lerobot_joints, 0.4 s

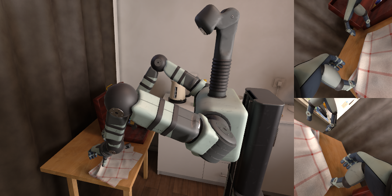R joints 125 7 12 107 -12 23 -38, 562 -85 71, 21 7 -98, 82 53 22, 48, tips 13 9 105, 18 70 105, 3 70 105, -10 70 103. L joints 123 18 24 114 2 33 -40, 538 91 69, 23 -7 -97, -87 43 -24, 52, tips 12 -7 105, 17 -72 105, 4 -72 106, -11 -72 102. Torso joints 720. Base. Camera 147 720 637, 24 -91 -34, -97 -25 1
{"right_j1.pos": 125.3, "right_j2.pos": 6.6, "right_j3.pos": 12.2, "right_j4.pos": 106.7, "right_j5.pos": -12.0, "right_j6.pos": 23.5, "right_j7.pos": -37.7, "right_grip.pos": 60, "right_thumb_x.pos": 12.6, "right_thumb_y.pos": 9.0, "right_thumb_z.pos": 104.7, "right_index_x.pos": 17.8, "right_index_y.pos": 70.1, "right_index_z.pos": 105.1, "right_middle_x.pos": 3.0, "right_middle_y.pos": 70.0, "right_middle_z.pos": 105.4, "right_ring_x.pos": -10.5, "right_ring_y.pos": 70.4, "right_ring_z.pos": 102.6, "left_j1.pos": 122.8, "left_j2.pos": 17.9, "left_j3.pos": 24.2, "left_j4.pos": 114.3, "left_j5.pos": 1.9, "left_j6.pos": 32.5, "left_j7.pos": -39.9, "left_grip.pos": 65, "left_thumb_x.pos": 12.4, "left_thumb_y.pos": -7.2, "left_thumb_z.pos": 104.6, "left_index_x.pos": 17.4, "left_index_y.pos": -72.0, "left_index_z.pos": 105.5, "left_middle_x.pos": 3.5, "left_middle_y.pos": -72.2, "left_middle_z.pos": 105.6, "left_ring_x.pos": -10.8, "left_ring_y.pos": -72.2, "left_ring_z.pos": 102.3, "t1.pos": 719.9, "forward.pos": 0.0, "left.pos": 0.0, "turn_left.pos": 0.0}

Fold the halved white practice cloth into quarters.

{"right_j1.pos": 127.6, "right_j2.pos": 6.0, "right_j3.pos": 10.9, "right_j4.pos": 100.6, "right_j5.pos": -17.1, "right_j6.pos": 5.0, "right_j7.pos": -44.4, "right_grip.pos": 84, "right_thumb_x.pos": 12.6, "right_thumb_y.pos": -1.0, "right_thumb_z.pos": 104.7, "right_index_x.pos": 17.8, "right_index_y.pos": 80.1, "right_index_z.pos": 105.1, "right_middle_x.pos": 3.0, "right_middle_y.pos": 80.0, "right_middle_z.pos": 105.4, "right_ring_x.pos": -10.5, "right_ring_y.pos": 80.4, "right_ring_z.pos": 102.6, "left_j1.pos": 128.9, "left_j2.pos": 19.4, "left_j3.pos": 22.2, "left_j4.pos": 115.8, "left_j5.pos": -3.3, "left_j6.pos": 14.8, "left_j7.pos": -51.0, "left_grip.pos": 85, "left_thumb_x.pos": 12.4, "left_thumb_y.pos": 1.4, "left_thumb_z.pos": 104.5, "left_index_x.pos": 17.3, "left_index_y.pos": -79.5, "left_index_z.pos": 105.4, "left_middle_x.pos": 3.5, "left_middle_y.pos": -79.7, "left_middle_z.pos": 105.6, "left_ring_x.pos": -10.8, "left_ring_y.pos": -80.1, "left_ring_z.pos": 102.2, "t1.pos": 719.9, "forward.pos": -0.1, "left.pos": 0.1, "turn_left.pos": 0.0}
